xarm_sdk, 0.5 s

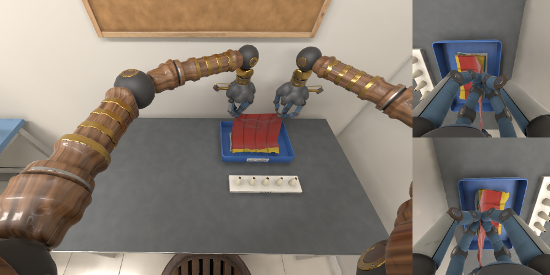R 738 -374 1013, 0 0 -100, -69 73 0, 2, tips 0 -11 177, 11 1 176, 1 10 176, -11 -3 177. L 749 -152 1015, -1 0 -100, 73 69 0, 0, tips 0 10 182, 11 1 176, 1 -7 182, -11 2 176. Base. Head 0 52. Camera 114 -4 1639, 61 0 -79, 0 -100 0
right.set_servo_cartesian([738.3, -373.7, 1013.3, 180.0, -0.3, -136.6])
right.set_gripper_position(9)
right.move_thumb(0.0, -11.4, 176.6)
right.move_index(10.6, 0.6, 175.7)
right.move_middle(0.7, 10.2, 176.5)
right.move_ring(-11.4, -2.6, 176.9)
left.set_servo_cartesian([748.8, -152.0, 1014.6, -179.7, -0.3, 133.5])
left.set_gripper_position(0)
left.move_thumb(0.0, 9.8, 181.7)
left.move_index(11.4, 0.9, 175.9)
left.move_middle(1.4, -7.4, 182.4)
left.move_ring(-11.0, 2.3, 176.1)
base.move(0.0, 0.0, 0.0)
head.move(0.1, 52.1)

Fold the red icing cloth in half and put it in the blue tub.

right.set_servo_cartesian([765.6, -374.3, 989.5, 180.3, -0.1, -136.7])
right.set_gripper_position(2)
right.move_thumb(0.0, 3.8, 166.8)
right.move_index(-12.4, 0.4, 160.0)
right.move_middle(0.2, -13.8, 160.1)
right.move_ring(13.3, -0.2, 160.1)
left.set_servo_cartesian([775.4, -153.4, 990.9, -179.9, 0.0, 133.5])
left.move_thumb(0.0, -17.1, 164.2)
left.move_index(-12.0, 0.2, 160.8)
left.move_middle(-0.5, 31.6, 157.3)
left.move_ring(12.2, 0.4, 160.0)
base.move(-0.1, 0.1, 0.0)
